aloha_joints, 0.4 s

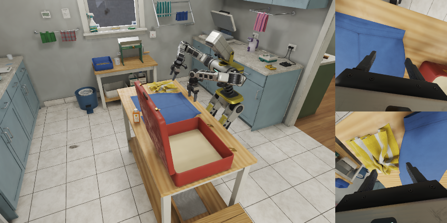R joints 126 47 -112 115 -87 92 -109, 436 -237 1019, 26 -26 -93, 18 96 -22, 80. L joints 120 38 -112 100 -67 84 -124, 442 160 1000, 0 0 -100, 1 100 0, 80. Torso joints 356. Base. Camera 1180 1382 1818, -33 -76 -56, -92 40 -1
[2.100, 0.658, -1.946, 1.741, -1.171, 1.473, -2.166, 0.73, 2.192, 0.825, -1.955, 2.000, -1.519, 1.599, -1.907, 0.73, 0.356, 0.000, 0.000, 0.000]

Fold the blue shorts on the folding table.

[2.027, 0.732, -1.992, 1.825, -1.270, 1.391, -2.160, 0.68, 2.033, 0.801, -1.943, 1.957, -1.444, 1.465, -1.971, 0.67, 0.357, 0.000, 0.000, 0.000]
